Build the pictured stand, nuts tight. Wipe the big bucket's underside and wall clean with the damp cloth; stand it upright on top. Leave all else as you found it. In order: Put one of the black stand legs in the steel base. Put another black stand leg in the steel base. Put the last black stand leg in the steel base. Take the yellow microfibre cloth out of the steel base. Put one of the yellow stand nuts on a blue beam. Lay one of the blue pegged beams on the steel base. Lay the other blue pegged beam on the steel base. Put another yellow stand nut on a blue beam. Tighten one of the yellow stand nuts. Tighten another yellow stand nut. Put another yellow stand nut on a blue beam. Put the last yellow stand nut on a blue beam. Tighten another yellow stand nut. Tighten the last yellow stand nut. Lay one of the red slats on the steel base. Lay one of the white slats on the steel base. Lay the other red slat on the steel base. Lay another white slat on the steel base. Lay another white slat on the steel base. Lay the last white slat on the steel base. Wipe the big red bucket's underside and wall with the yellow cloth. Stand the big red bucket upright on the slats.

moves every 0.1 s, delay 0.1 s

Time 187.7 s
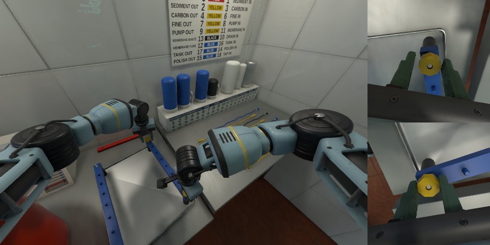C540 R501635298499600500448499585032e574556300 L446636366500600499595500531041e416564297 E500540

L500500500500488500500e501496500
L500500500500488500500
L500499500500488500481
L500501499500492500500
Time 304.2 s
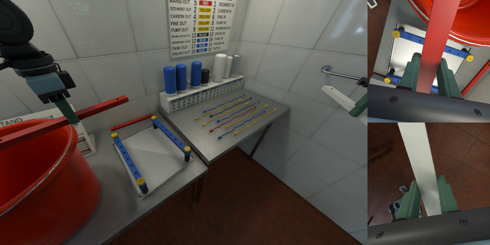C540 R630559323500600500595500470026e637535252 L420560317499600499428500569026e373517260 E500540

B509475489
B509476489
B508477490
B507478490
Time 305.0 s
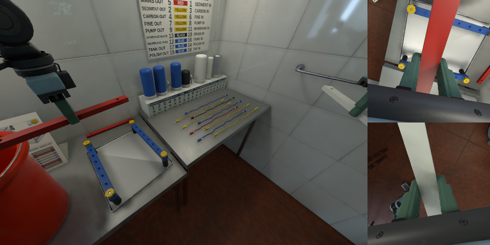C540 R630559323500600500595500470026e637535252 L420559317499600499428500569026e372517260 E500540

B505484493
B505485494
B505486494
B504488494
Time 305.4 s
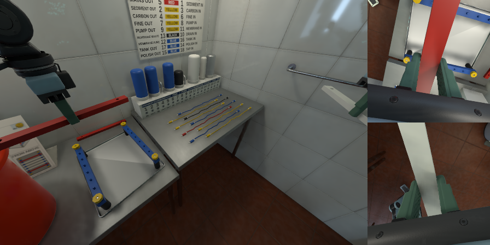C540 R630559323500600500595500470026e636535252 L419560316499600499428500569026e372517259 E500540

B504489495
B504491496
B503492497
B502493497
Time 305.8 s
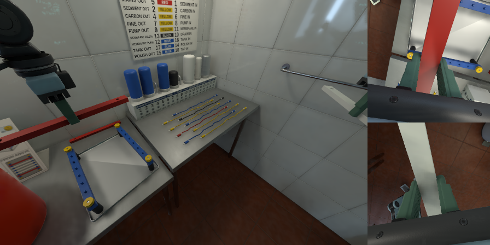C540 R630559323500600500595500470026e636535252 L419560317499600499428500569026e371517259 E500540

B502494497
B502496498
B501497499
hold
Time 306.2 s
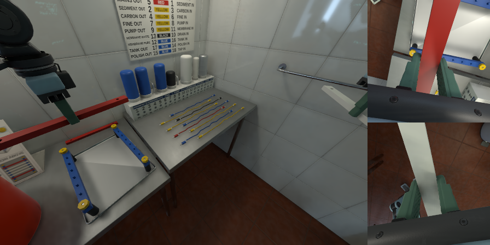C540 R630559323500600500595500470026e635535252 L419560317499600499428500569026e371517259 E500540

B501500499
B506504500
B513511500
B520517500
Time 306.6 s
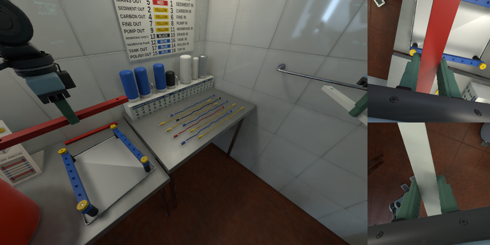C540 R630559323500600501595500470026e635536253 L419559317499600499428500569026e371517259 E500540

B526523500
B532527501
B536531501
B539533500
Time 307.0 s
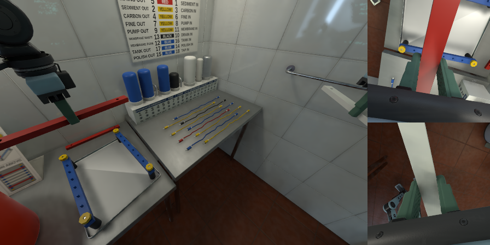C540 R630559323500600501595500470026e636536253 L419560317499600499427500569026e371517259 E500540

B540534500
B540534500
B538533500
B536530500
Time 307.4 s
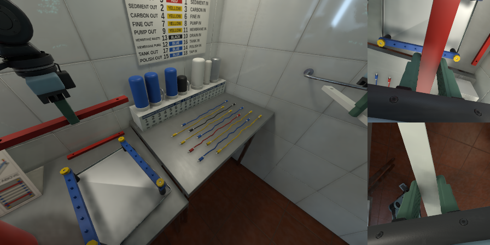C540 R631559323500600500595500470026e636535252 L420560316499600499428500569026e372517258 E500540

B532527501
B527523501
B521518500
B514512500
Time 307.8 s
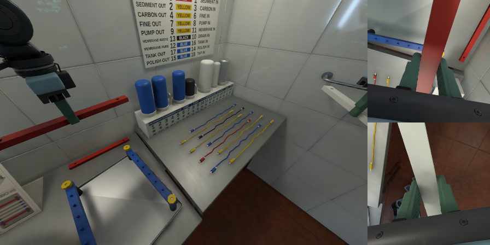C540 R631559323500600500595500469026e636535252 L420560316499600499428500569026e372517258 E500540

B506505500
hold
hold
hold
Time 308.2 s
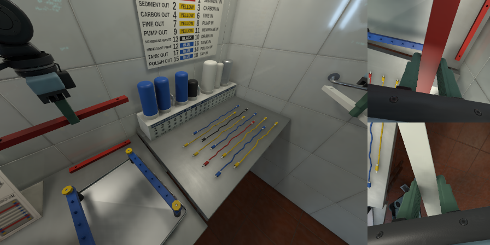C540 R631559323500600500595500469026e636535252 L420560316499600499428500569026e372517258 E500540

hold
hold
hold
hold
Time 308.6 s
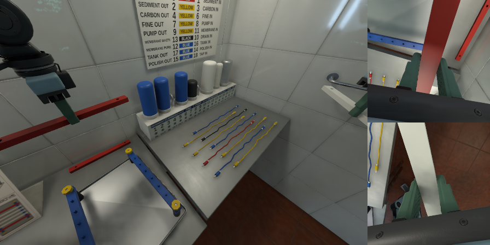C540 R631559323500600500595500470026e636535252 L420560316499600499428500569026e372517259 E500540

hold
hold
L499517499
L497535498
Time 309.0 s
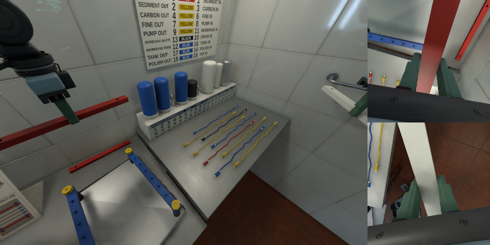C540 R630559323500600500595500470026e636535252 L420560317499600499428500569026e371517259 E500540

L496545498
L496548498e491518498
L496550497e492517498
L497548497e493517499
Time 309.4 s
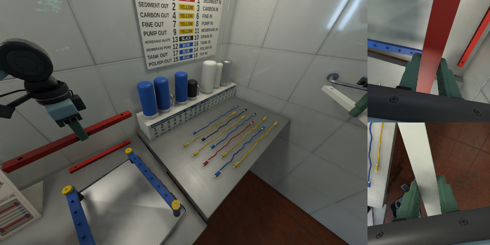C540 R631559323500600500595500469026e636535252 L418578315499600499428500569026e368524258 E500540

L497549497e495517501
L496549497e497517503
L496550497500500499500e497518503
L497549497e498516504
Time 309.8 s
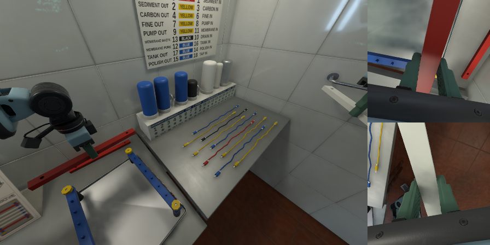C540 R631559323500600500595500469026e636535252 L417600314499600499428500569026e366532259 E500540

L497549497e499521504
L497547497e500525506
L497540498
L498530499
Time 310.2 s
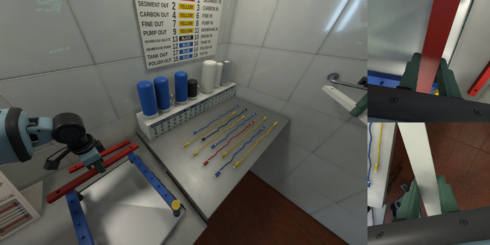C540 R631559322500600500595500469026e636535252 L415621312500600498428501569026e365541261 E500540

L499517499
hold
hold
hold
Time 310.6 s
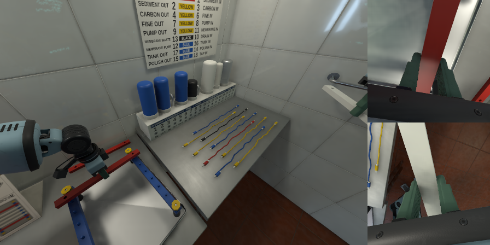C540 R630558322500600500595500470026e636535252 L415630312500600499428501569026e365544262 E500540

hold
L500506499500499500500
L500512499
L500514500
L500512500
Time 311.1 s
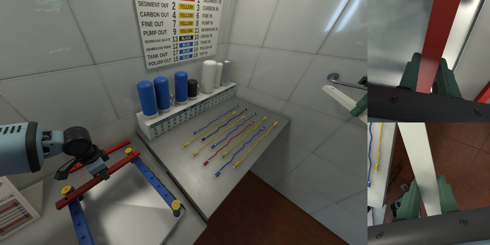C540 R630559322500600500595500470026e636535252 L415633312500600499427501568026e366545263 E500540

L500507499
hold
hold
L500502500500499499500
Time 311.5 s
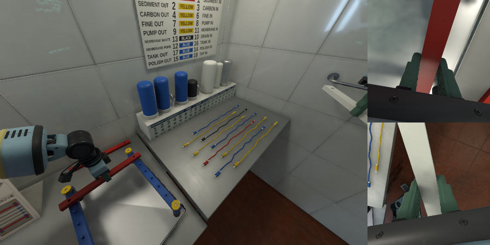C540 R631558322500600500595500470026e636535252 L415636312500600499427501569026e366547264 E500540

L500504500500499499515
hold
L500502499
L500501500
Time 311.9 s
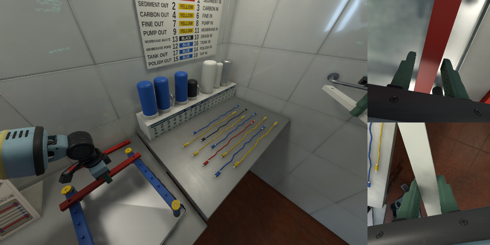C540 R631559322500600500595500470026e636535252 L415637312501600499427501568041e366547264 E500540

L500497500
L498482503501501501500
L493469508502501502519e497487493
L482476522502502502500e500488498
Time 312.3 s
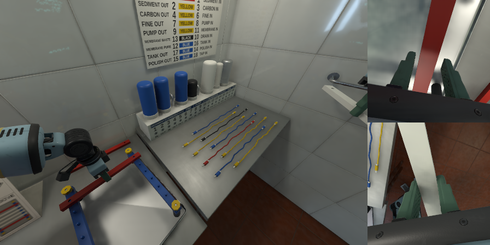C540 R631559323500600500595500469026e636535252 L414632313500600500427500569047e366546263 E500540

L471489537503503503500e504493505
L466499543503504504500
L466498545504504504500
L465500543504504504500
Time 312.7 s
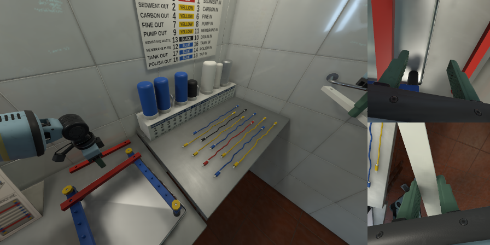C540 R631559323500600500595500470026e636536252 L402628329495600504431494572060e367544264 E500540

L466500542504504504500
L471500537504503503500e512502516
L477500529503502502500
L488499516502501502500
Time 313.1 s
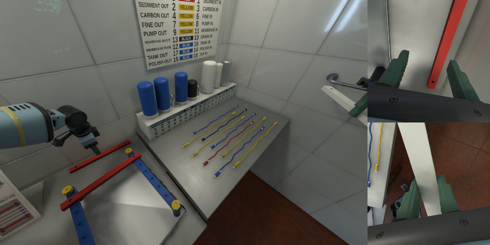C540 R631559323500600500595500470026e636535252 L388628345491599510435487575060e372545271 E500540

L497499505
hold
L500501500
L499504501
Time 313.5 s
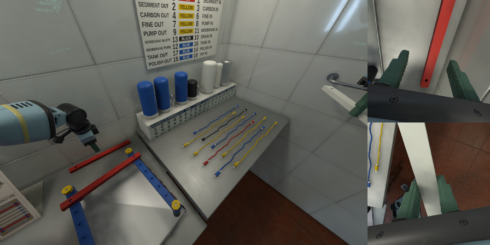C540 R630559323500600500595500470026e636535252 L386628348490599511435485575060e373546273 E500540

L496518504
L494533507
L493543509
L492542510501501500500
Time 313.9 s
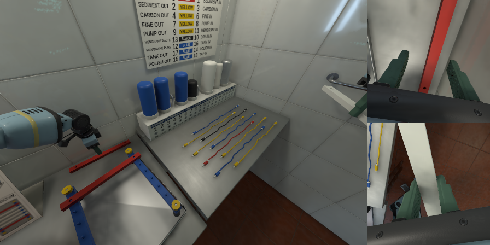C540 R630559323500600500595500470026e636535252 L384638350490599510435485575060e375550275 E500540

L494534507e512519510
L496525504e510513507
L498520503
L499519501500500499500
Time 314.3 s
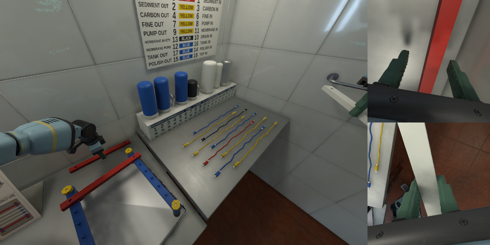C540 R630559323500600500595500470026e636535252 L381652353490599511436485575060e381559280 E500540

L503515497498500497500
L506511492495500495500
L510507488492500494500
L513506486491500493500
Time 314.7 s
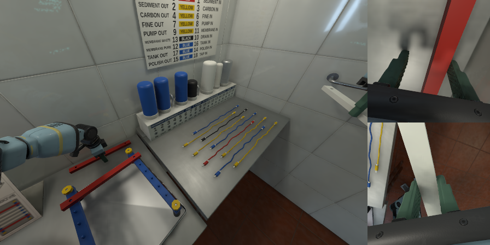C540 R630559323500600500595500470026e636535252 L383657351495600506435492576059e383564281 E500540

L509504490
L504503495
hold
L501502498499500500460
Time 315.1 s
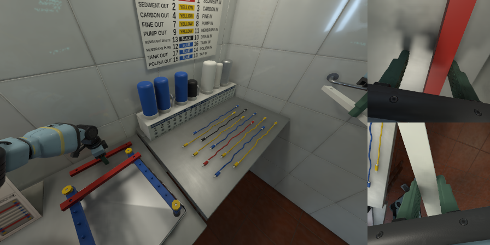C540 R631559323500600500595500470026e636535252 L386658348500600500435500576059e384566281 E500540

L501502499499500500460
L500502500500500500467
hold
hold
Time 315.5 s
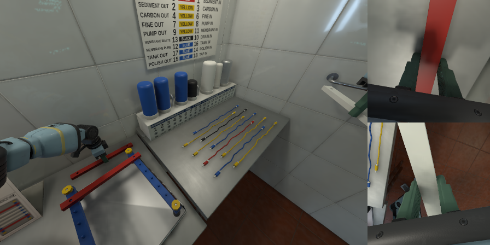C540 R630559323500600500595500469026e636535253 L386658348500600500435500576027e384566281 E500540

hold
L500499499
L505484498
L511467497500501500490e488475495
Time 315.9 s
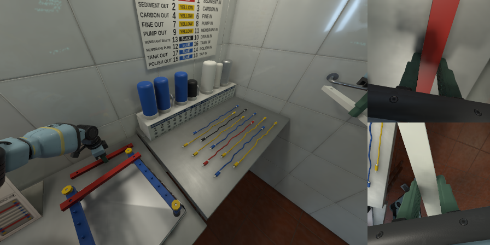C540 R631559323500600500595500470026e636535252 L386658347500600499435501576026e384565281 E500540

L522458494500502500500e488469494
L533460490500502500500e490472494
L537461490500502500500e494475496
L538462490499503500500e497478497
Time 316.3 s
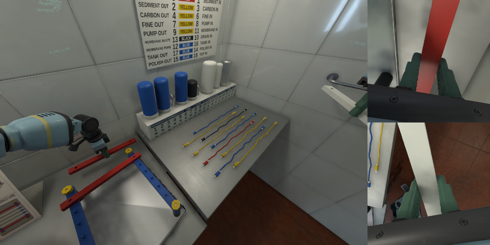C540 R630559323500600500595500470026e636535252 L398641345500600500437500578025e378554278 E500540

L538463490499503499500e500479499
L540465489500503499500
L543467489500503500500
L545473487499503500500
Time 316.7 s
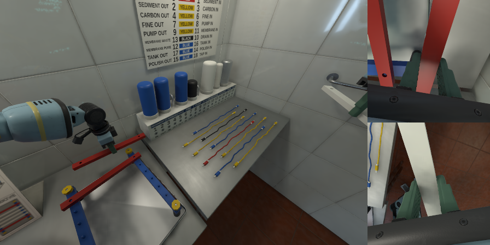C540 R631559323500600500595500470026e636535252 L415625340500600500441500581025e378545278 E500540

L547478487500503500500e512487509
L549483486500503500500e517486512
L551489486500503499500e521490515
L552494486500503499500e525493517
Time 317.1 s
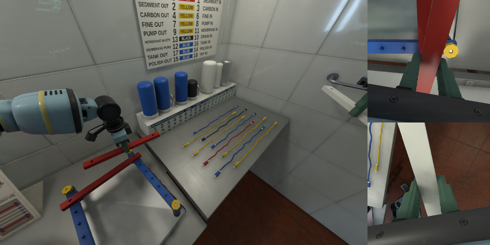C540 R631559323500600500595500470026e636536252 L436616334500600500444500583025e383539281 E500540

L551499485
L552499486500502500500
L552502485499503500500
L552502485500503500500e535499517
